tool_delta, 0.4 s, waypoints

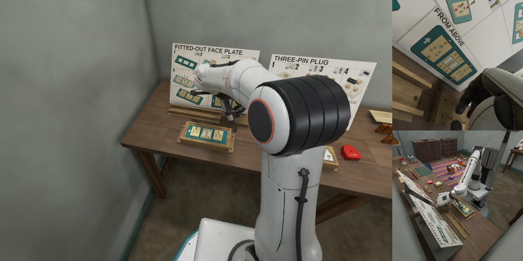R 200 570 572, 37 87 -33, 60 5 80, 4, tips 24 48 155, 26 85 157, 9 62 106, -14 57 94, -30 55 85. Base. Camera 606, 0 75 66, 100 0 0

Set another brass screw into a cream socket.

R503501505500500500499i500500500m500500500r500500500l500500500 B500500500
